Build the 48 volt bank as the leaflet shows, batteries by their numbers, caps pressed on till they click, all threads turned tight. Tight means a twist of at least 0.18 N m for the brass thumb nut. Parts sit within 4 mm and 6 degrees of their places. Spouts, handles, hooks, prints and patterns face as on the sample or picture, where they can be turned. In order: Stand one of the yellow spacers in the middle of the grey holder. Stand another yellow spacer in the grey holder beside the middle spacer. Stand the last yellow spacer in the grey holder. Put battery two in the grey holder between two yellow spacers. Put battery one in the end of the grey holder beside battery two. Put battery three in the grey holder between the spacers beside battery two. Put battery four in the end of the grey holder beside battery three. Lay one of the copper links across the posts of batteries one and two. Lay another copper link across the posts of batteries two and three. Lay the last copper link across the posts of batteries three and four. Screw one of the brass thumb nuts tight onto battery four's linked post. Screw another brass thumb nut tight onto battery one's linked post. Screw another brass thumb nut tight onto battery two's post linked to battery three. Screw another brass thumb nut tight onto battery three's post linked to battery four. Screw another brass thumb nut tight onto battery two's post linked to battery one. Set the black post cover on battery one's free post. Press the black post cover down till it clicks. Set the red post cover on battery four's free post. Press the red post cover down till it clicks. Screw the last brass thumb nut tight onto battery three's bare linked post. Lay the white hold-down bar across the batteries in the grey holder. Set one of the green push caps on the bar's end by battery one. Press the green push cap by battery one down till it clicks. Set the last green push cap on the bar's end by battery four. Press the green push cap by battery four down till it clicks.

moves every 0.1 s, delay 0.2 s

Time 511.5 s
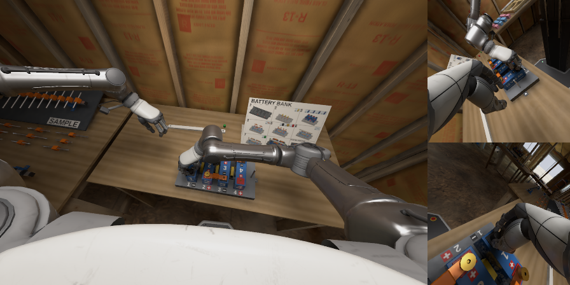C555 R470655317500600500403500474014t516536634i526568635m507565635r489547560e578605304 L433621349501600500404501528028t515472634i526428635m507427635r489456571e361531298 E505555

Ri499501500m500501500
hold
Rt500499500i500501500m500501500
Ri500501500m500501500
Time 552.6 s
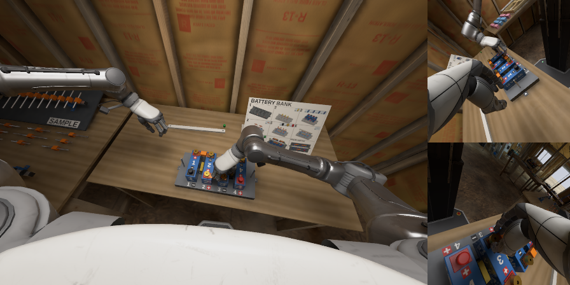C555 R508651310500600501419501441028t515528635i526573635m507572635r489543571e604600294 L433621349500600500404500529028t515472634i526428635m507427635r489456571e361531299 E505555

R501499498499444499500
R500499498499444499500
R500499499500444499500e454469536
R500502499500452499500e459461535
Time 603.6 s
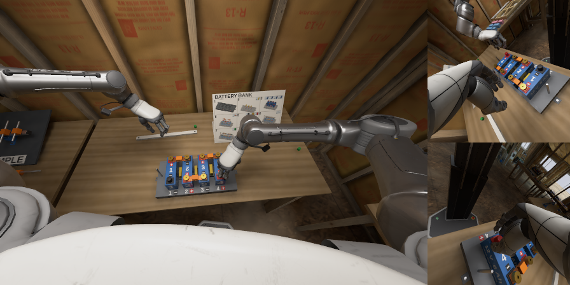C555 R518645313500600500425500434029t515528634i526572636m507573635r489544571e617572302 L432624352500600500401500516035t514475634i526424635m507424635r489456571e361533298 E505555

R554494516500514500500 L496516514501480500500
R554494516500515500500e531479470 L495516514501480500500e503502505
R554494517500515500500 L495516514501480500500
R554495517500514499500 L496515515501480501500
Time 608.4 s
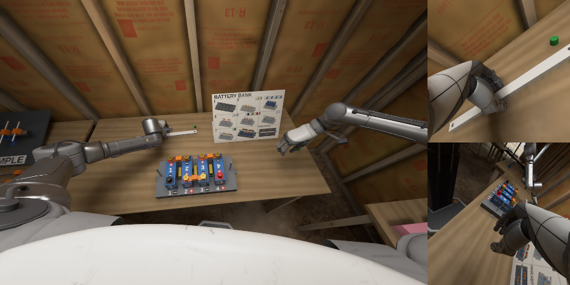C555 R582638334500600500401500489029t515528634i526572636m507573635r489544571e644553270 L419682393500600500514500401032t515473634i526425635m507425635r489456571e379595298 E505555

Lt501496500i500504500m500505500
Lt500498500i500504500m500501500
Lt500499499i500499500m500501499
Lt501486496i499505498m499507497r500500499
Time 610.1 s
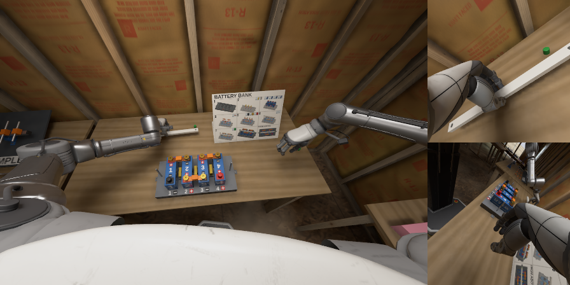C555 R582639334500600500401500489029t515528634i526572636m507573635r489544571e644553269 L423671387500600501514501401018t516465634i526431635m507431635r489455561e374590297 E505555

L533477457499501499500t503468486e495498496
L533478457t503468486e498501497
L533478457499501500500t503468486e501503499
L533478457t503468486e505506501
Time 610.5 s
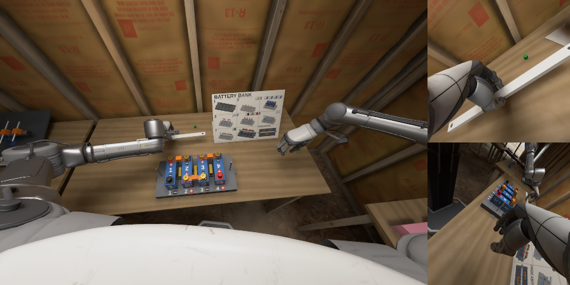C555 R582638334500600500401500489029t515528634i526572636m507573635r489544571e644553270 L438659368500600500513500401018t516465634i526431635m507431635r489454560e369589293 E505555

L533478456499502500500t503468486e508509502
L534478456t503468486e511512503
L533478457t503468486e514514506
L533478456500501500500t503468486e519516508
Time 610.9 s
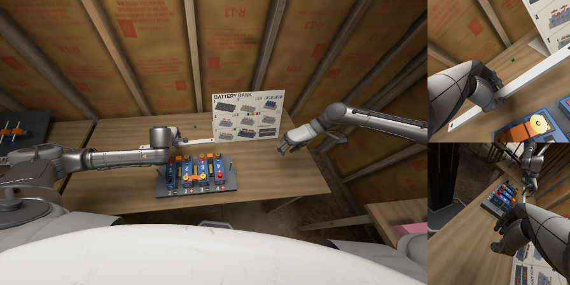C555 R582639334500600500401500489029t515528634i526572636m507573635r489544571e644553270 L450652353500600500512500401018t516465634i526431635m507431635r489454560e370591293 E505555

L533479457t503468486e523519510
L533482457499501500500t503468486e529522510
L532487459t503468486e532525508
L525498467499501500500t503468486e527522503
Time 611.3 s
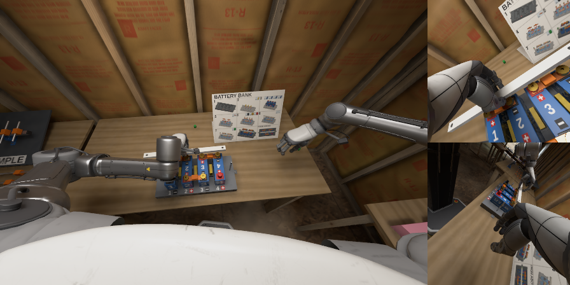C555 R582638334500600500401500489029t515528634i526572636m507573635r489544571e644553270 L465642333500600501511501401018t516465634i526431635m507431635r489454560e380600296 E505555

L516510478t503468486e518517498
L507515489t503468486e508510496
L501513495t503468486e502504497
L499507498t503468486e500501499
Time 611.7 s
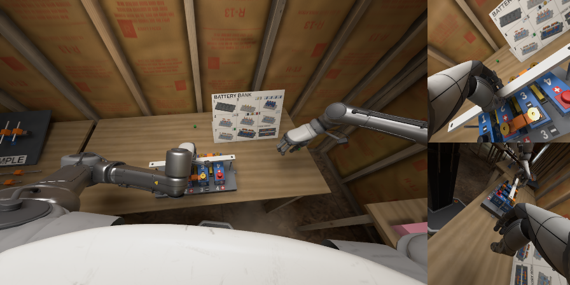C555 R582639334500600500401500489029t515528634i526572636m507573635r489544571e644553270 L472644324500600500510500400018t516465634i526431635m507431635r489454560e387607296 E505555

L499502499t503468486
Lt503468486
Lt503468486
Lt503468486
Lt502468486
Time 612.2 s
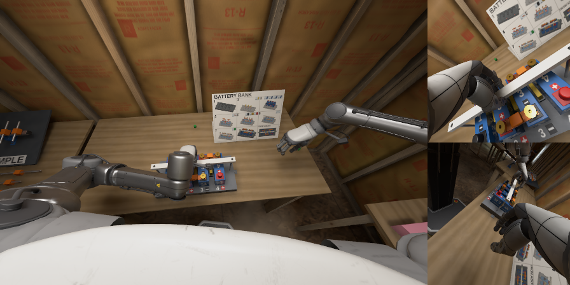C555 R582638334500600500401500489029t515528634i526572636m507573635r489544571e644553270 L473647324500600500510500400018t516465634i526431635m507431635r489454560e387608295 E505555

Lt502468486
Lt502468486
Lt502468486
Lt502468486i497517494
Lt502468486
Lt502468486
Lt502468486
L498499499t502468486
Lt502468486
Lt502468486
Lt502468486
Lt502468486
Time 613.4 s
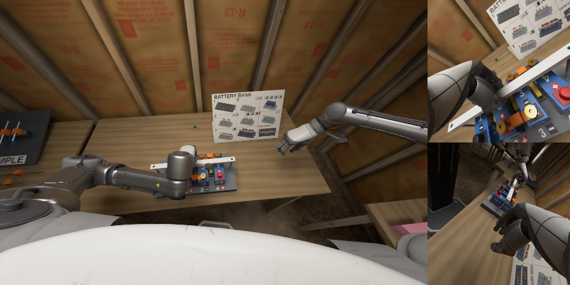C555 R582638334500600500401500489029t515528634i526572636m507573635r489544571e644553270 L472647324500600500510500400018t516465634i526431635m507431635r489454560e387608295 E505555

Lt502468486
Lt502468486
Lt502468486
Lt502468486
Lt502468486
Lt502468486
L500502499t502468486
L500504499500501501500t502468486
L499504499t502468486
L499503499t502468486
Lt502468486
Lt502468486
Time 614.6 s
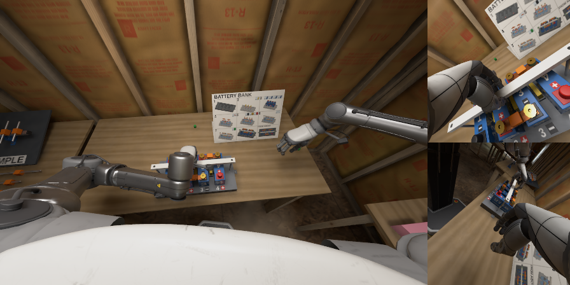C555 R582638334500600500401500489029t515528634i526572636m507573635r489544571e644553270 L473648324499600500509500400018t516465634i526431635m507431635r489454560e387608295 E505555

Lt501468486
Lt501468486
Lt501468486
Lt501468486
Lt501468486
Lt501468486
Lt501468486
Lt501468486
Lt501468486
Lt501469487
Lt501469487
L499500498t501468486
L499501498t501468486
L499502498t501468486
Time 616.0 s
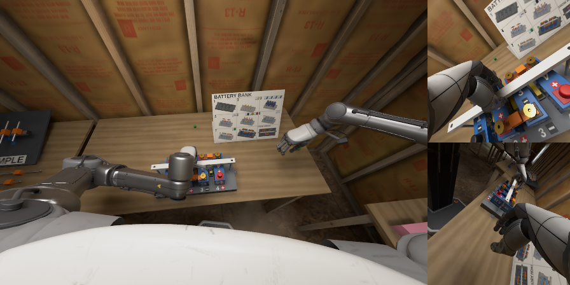C555 R582638334500600500401500489029t515528634i526572636m507573635r489544571e644553270 L473649324499600500509500400018t516465634i526431635m507431635r489454560e387608294 E505555

L499502499t501468487
L499502499t501468487
L499503499t501468486
L499505499t501468486
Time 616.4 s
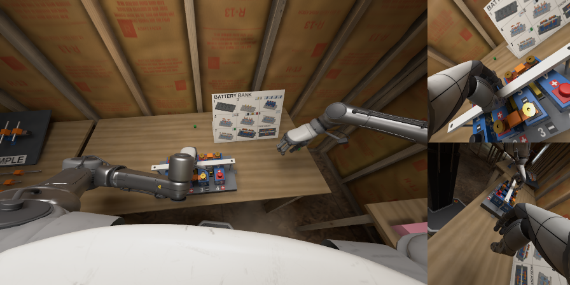C555 R582638334500600500401500489029t515528634i526572636m507573635r489544571e644553270 L473650323499600500509500400018t516465634i526431635m507431635r489454560e387609294 E505555

L499504499t501468486
L499502499t501468486
Lt501468486
Lt501468487
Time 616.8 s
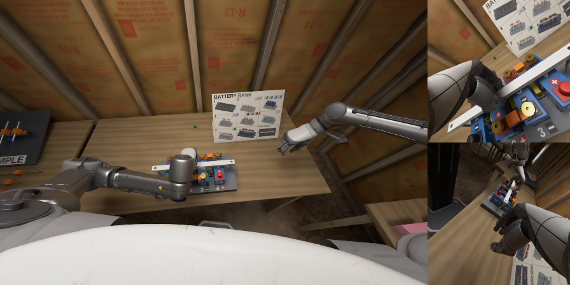C555 R582638334500600500401500489029t515528634i526572636m507573635r489544571e644553270 L473652323499600500509500400018t516465634i526431635m507431635r489454560e387609293 E505555

Lt501468487
Lt501468487
Lt500468486
Lt500468486
Lt500468486
Lt500468486
Lt500468486
L500501499t500468487
L499506499t500468487
L499510499500500499500t500468487
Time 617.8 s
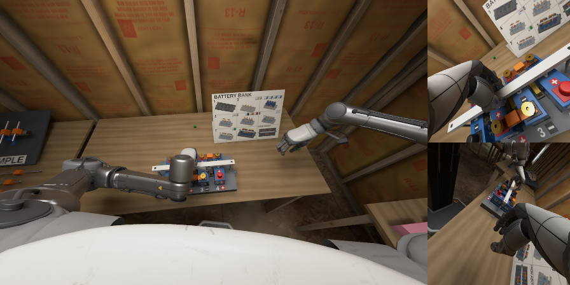C555 R582638334500600500401500489029t515528634i526572636m507573635r489544571e644553270 L473652323499600500509500400018t516466634i526431635m507431635r489454560e387609293 E505555

L499511499t500468486
L499509499t500468486
L499505498t500468486
Lt500468486
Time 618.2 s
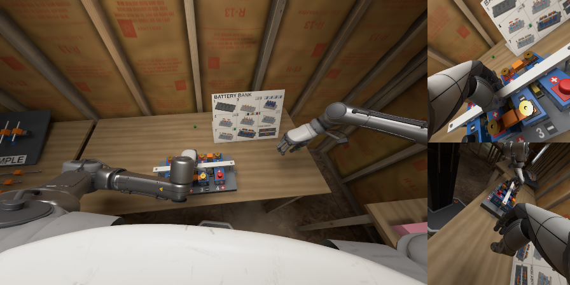C555 R582638334500600500401500489029t515528634i526572636m507573635r489544571e644553270 L473656323500600500509500400018t516466634i526431635m507432635r489454560e387610291 E505555

L499499499t500468486
Lt500468487
Lt499482494i499509497m500509496
Lt500498500i500501500m500501500
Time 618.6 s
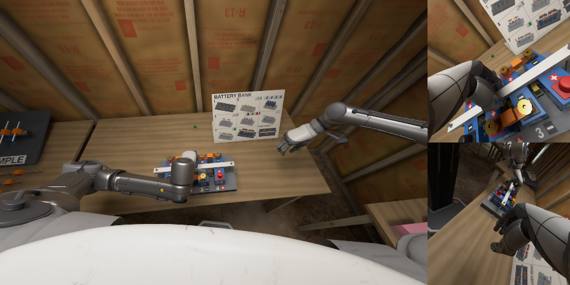C555 R582638334500600500401500489029t515528634i526572636m507573635r489544571e644553270 L473657323500600500509500400018t516466634i526431635m507431635r489454560e387611291 E505555

Lt500501500i500499500m500499500
hold
Lt500500499i500499500m500499500
Li500499500
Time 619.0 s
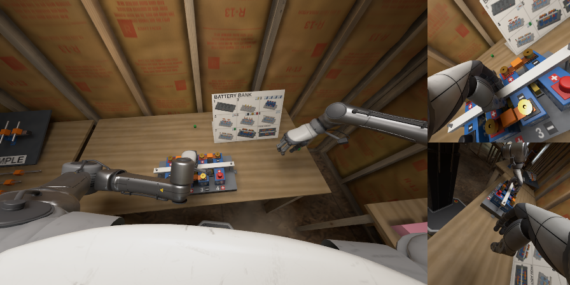C555 R582638334500600500401500489029t515528634i526572636m507573635r489544571e644553270 L473657323500600500509500400022t515468634i526430635m507430635r489454560e387610291 E505555

Lt500503500i500496500m500496500
hold
Li500498500m500498500
Lt500503500r500502505
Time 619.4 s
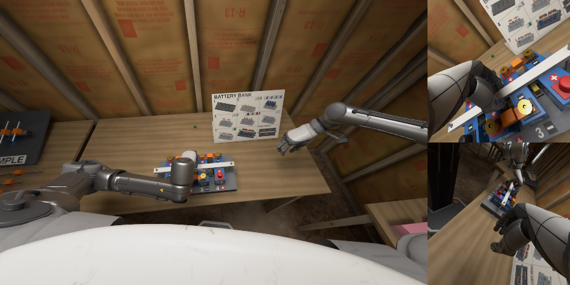C555 R582638334500600500401500489029t515528634i526572636m507573635r489544571e644553270 L473657323500600500509500400027t515470634i526426635m507426635r489454560e387610291 E505555

L499496499t500502500i500501500r500503507e500496505
L499488499r500502508
L499481505500501500500t500498500i500502500m500502500r500501507
L498477516500502500500t500493499i499502500m499504499r500500504
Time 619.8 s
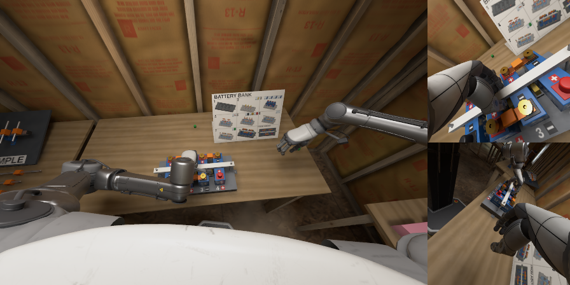C555 R582638334500600500401500489029t515528634i526572636m507573635r489544571e644553270 L473655323500600500509500400030t515472634i526427635m507426635r489457567e386609292 E505555

L496481530500505500500t500500501i500500501m500501500
L495492542500507500500t500497499i500501500m500502499e489473519
L493503550500509500500t500502500m500499500e489472517
L493510553500509500500t500501500i500501500e492477514
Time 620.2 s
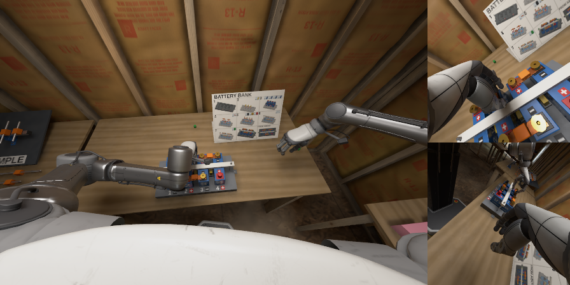C555 R582638334500600500401500489029t515528634i526572636m507573635r489544571e644553270 L472649335500600499503499400025t515470634i526428636m507429635r489457571e384602298 E505555

L493513552501509499500e495481512
L493514551501509499500e498483513
L493513551501509499500e502486513
L493513552501509499500e506488514
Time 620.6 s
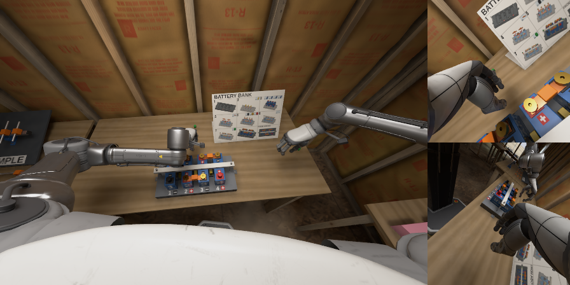C555 R582639334500600500401500489029t515528634i526572636m507573635r489544571e644553270 L469653354500600499491499400026t515471634i526428636m507428635r489457571e382595303 E505555

R499499499 L493514552501509499500
L493514552501510500500
L494514552501510500500
L494514552501509499500
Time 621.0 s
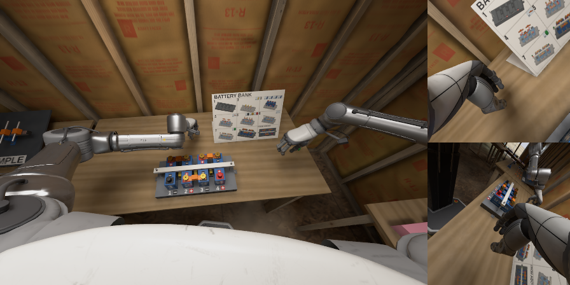C555 R582638334500600500401500489029t515528634i526572636m507573635r489544571e644553270 L467659376500600499478499402026t515471634i526428636m507428635r489457571e384589308 E505555

L493515551501509499500e525492521
L493516550501509500500e530491523
L494516546501508500500
L495518536501506500500
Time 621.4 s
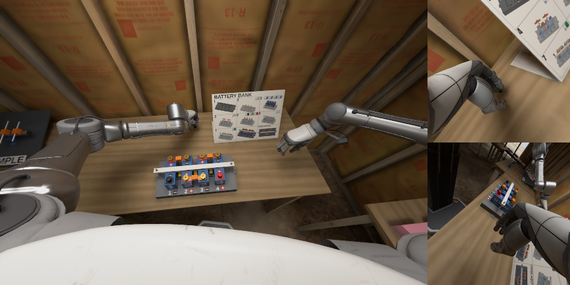C555 R582639334500600500401500489029t515528634i526572636m507573635r489544571e644553270 L464666401500600499463499407026t515471634i526428636m507428635r489457571e395585319 E505555

L497517523502504500500
L498514509
L498510501
hold
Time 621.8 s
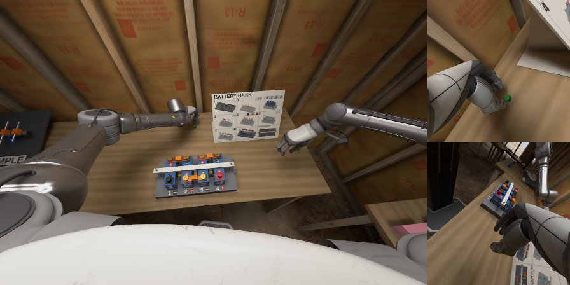C555 R582639334500600500401500489029t515528634i526572636m507573635r489544571e644552269 L463673411500600499457499410026t515471634i526428636m507428635r489457571e404585323 E505555

hold
hold
L500500498
hold
hold
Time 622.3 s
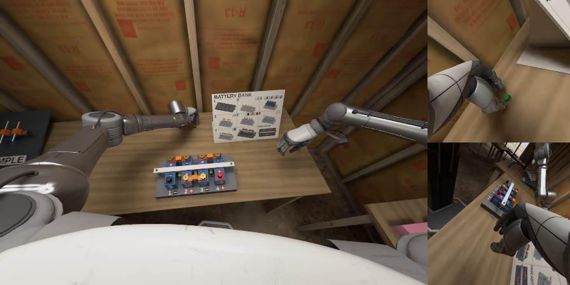C555 R582639334500600500401500489029t515528634i526572636m507573635r489544571e644553270 L463674412500600500457500410026t515471634i526428636m507428635r489457571e406587323 E505555

hold
hold
L499507498
L499514498
L499517498
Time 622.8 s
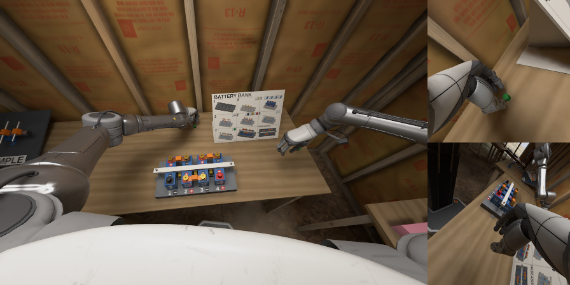C555 R582639334500600500401500489029t515528634i526572636m507573635r489544571e644553269 L463675412500600500457500410026t515471634i526428636m507428635r489457571e405587323 E505555

L500514498t500499500i500503500m500501500
L500508498t501495500i500506500m500504500
L499503498i500506500
Lt501496500i500506499m500504500
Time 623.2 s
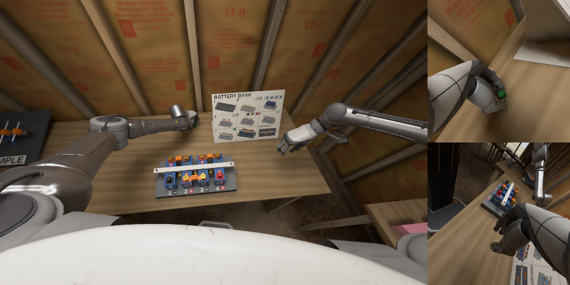C555 R582639334500600500401500489029t515528634i526572636m507573635r489544571e644553269 L463682411500600500457500410023t515469634i526431636m507429635r489457571e409591322 E505555

Lt501496500i500506499m500504500
Li500505500m500504500
Lt500501500i500500501m500504500
Li499499500m500504500
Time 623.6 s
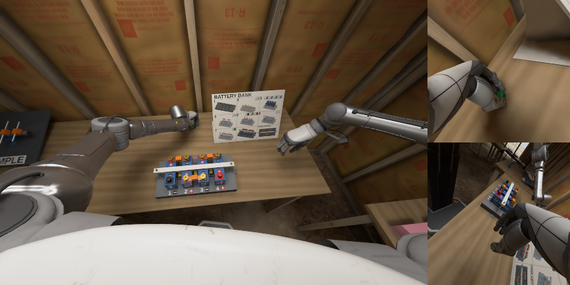C555 R582639334500600500401500489029t515528634i526572636m507573635r489544571e644553269 L463682411500600500457500410013t516465634i526437636m507435635r489457571e409591322 E505555

Lm500502500
Lt501494499i499505499
L499498499t501489498i499507499m500501499r500500497
L499492499t501492498i500505499m500500499
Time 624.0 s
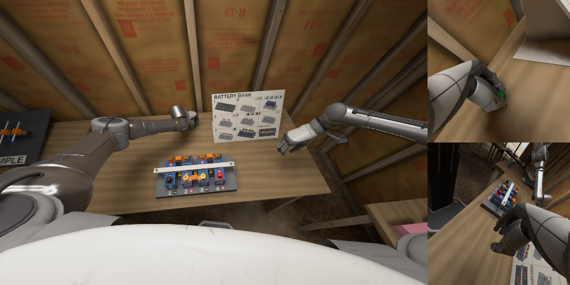C555 R582639334500600500401500489029t515528634i526572636m507573635r489544571e644553269 L463682411500600500457500410014t516467634i525437636m507437635r489457571e409591322 E505555

L499483496m500501499r500500497
L495474486500502500500t501493498i499505498m500503499r500500497
L489468473500505500500t501492498r500500497e462478495
L483470461499506499500t501491498i499506498m500504498r500500497e454477489
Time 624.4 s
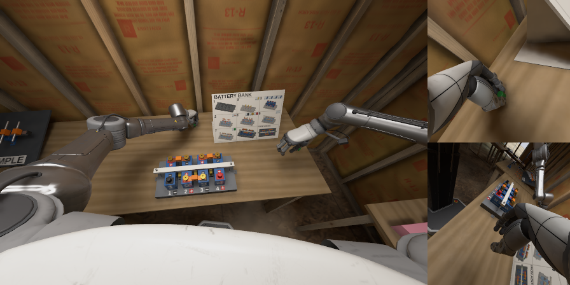C555 R582639334500600500401500489029t515528634i526572636m507573635r489544571e644553269 L462676409500600500457500410011t516464634i526438636m507436635r489457567e404588321 E505555

L480475453499507499500t501490497i499507498r500499497e453480482
L479479449499507499500t501489497m500504498r500499497e455482478
L480480449499507500500t501489497r500499497
L480483448499507500500t501489497r500499498
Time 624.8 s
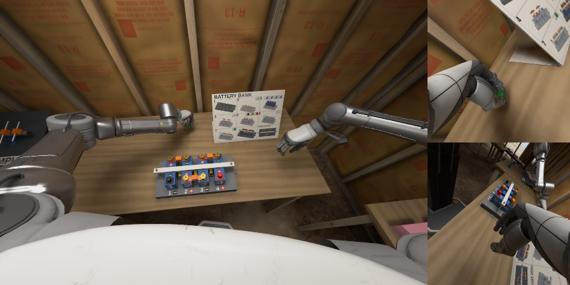C555 R582639334500600500401500489029t515528634i526572636m507573635r489544571e644553269 L457666395500600501449500414010t516464634i526439636m507437635r489456564e388582316 E505555

L480483448499508500500t501489497i498507497
L480482448499508499500t501489497r500498499
L480481449498508499500
L479482448498507500500
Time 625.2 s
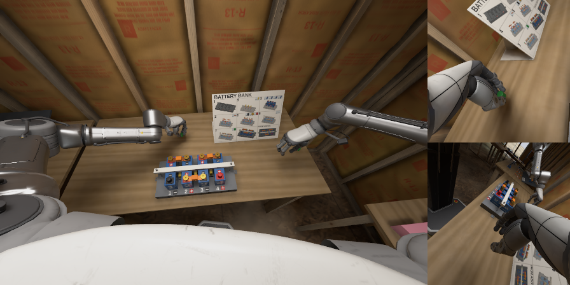C555 R582639334500600500401500489029t515528634i526572636m507573635r489544571e644553270 L448658372500600501440501420010t516464634i526439636m507437635r489454561e367573301 E505555

L479482448499507500500
L480482448499507500500e475470471
L480482449499508500500
L480482448499508500500
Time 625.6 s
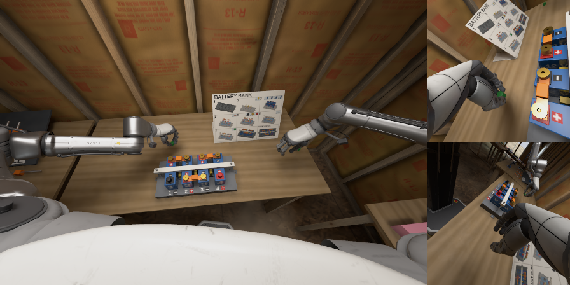C555 R582639334500600500401500489029t515528634i526572636m507573635r489544571e644553270 L440651353500600501433500426010t516464634i526439635m507437635r489453561e358566291 E505555

L480483448499507499500
L480486448499507499500
L481491451499507500500
L485502462499505500500
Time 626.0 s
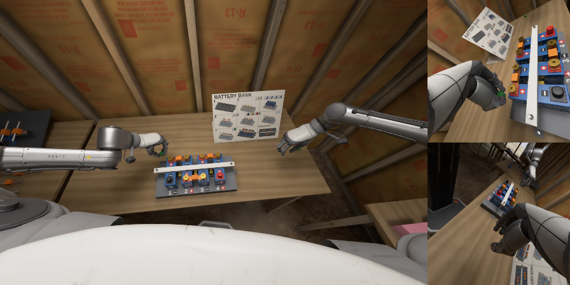C555 R582639334500600500401500489029t515528634i526572636m507573635r489544571e644553270 L432643333500600501426501433010t516464634i526439635m507437635r489453561e349553277 E505555

L490513475499503500500
L495517488
L499514496t501492498i499505498m500502499
L500507498
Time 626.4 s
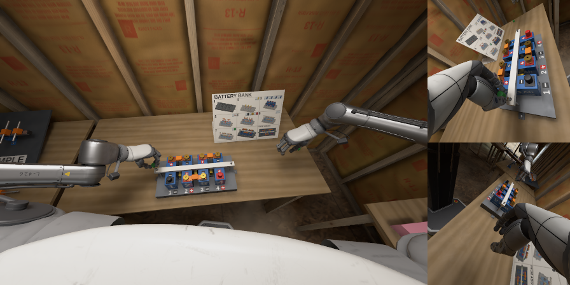C555 R582639335500600500401500489029t515528634i526572636m507573635r489544571e644553271 L427646320500600500422500438010t516464634i526439635m507437635r489453561e345548266 E505555

L500502498
hold
hold
hold
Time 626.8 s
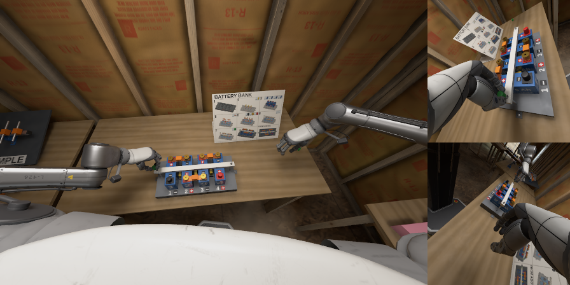C555 R582639334500600500401500489029t515528634i526572636m507573635r489544571e644553270 L427648319500600500422500438011t516464634i526439635m507437635r489453561e345549265 E505555

hold
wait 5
L502501500
L503503500
L502504500
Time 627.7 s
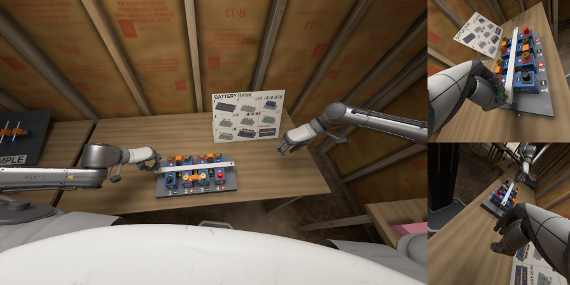C555 R582639334500600500401500489029t515528634i526572636m507573635r489544571e644553270 L427648319500600500422500438011t516464634i526439635m507437635r489453561e345549265 E505555

L500504499
L500505499
L500506498
L500507498
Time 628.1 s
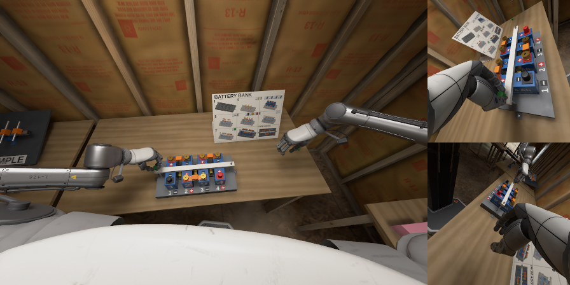C555 R582639334500600500401500489029t515528634i526572636m507573635r489544571e644553270 L428650319500600500422500438011t516464634i526439635m507437635r489453561e345551266 E505555

L500506499
L500504499
hold
hold
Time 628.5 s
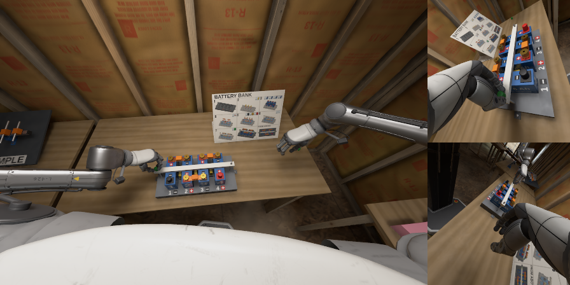C555 R582639334500600500401500489029t515528634i526572636m507573635r489544571e644553270 L428653319500600500422500438011t516464634i526439635m507437635r489453561e345554266 E505555

Lt502494499i499504499m500502500
Lt501498500i500501500m500501500
Lt500501500i500499500m500499500
hold
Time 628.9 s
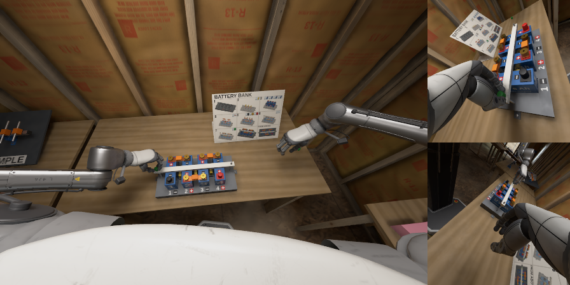C555 R582639334500600500401500489029t515528634i526572636m507573635r489544571e644553270 L428653319500600500422500438011t516464634i526438635m507436635r489453561e345554266 E505555

Lt500501500i500499500m500499500
Lt500501500i500499500m500499500
Lt500503500i500497500m500496500
Li500497500
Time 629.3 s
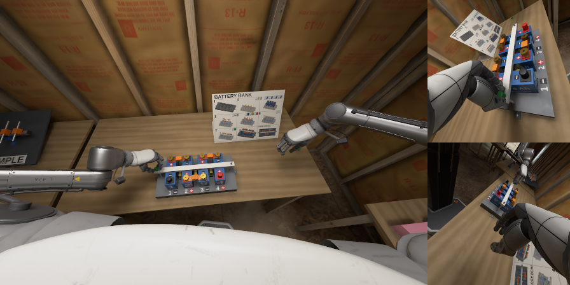C555 R582639334500600500401500489029t515528634i526572636m507573635r489544571e644553270 L428653319500600500422500438014t516466635i526437636m507435635r489453561e345554266 E505555

Li500496500r500501503
Li500496500r500502506
L500498499t500499500i499497500r500503507
L500495499r500502507
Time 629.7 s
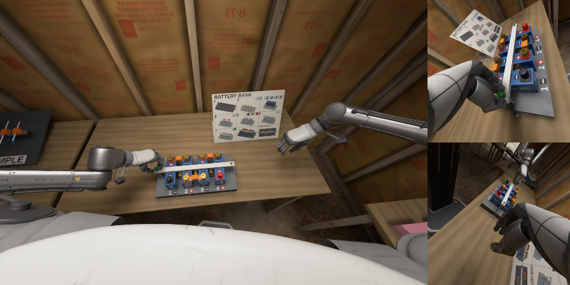C555 R582639334500600500401500489029t515528634i526572636m507573635r489544571e644553270 L428653319500600500422500438020t515469634i526433636m507431635r489454562e345554266 E505555

L500491499
L500488500r500500503
L500489500
L500493499
